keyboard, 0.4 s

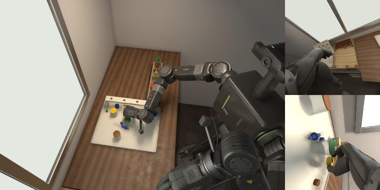R -89 1108 709, -2 76 65, -99 -9 7, 14, tips 16 26 124, 15 67 125, 6 43 66, -9 40 58, -21 40 53. L 103 595 138, 1 100 0, 96 0 28, 96, tips 15 12 123, 21 -106 124, 4 -106 125, -13 -107 122, -28 -104 102. Base. Camera 1154, 0 79 61, 100 0 0

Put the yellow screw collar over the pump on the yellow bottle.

R> a8 r74 w20 e2 x13 middle 0 2 -3 ring -1 3 -1 little -1 2 -2
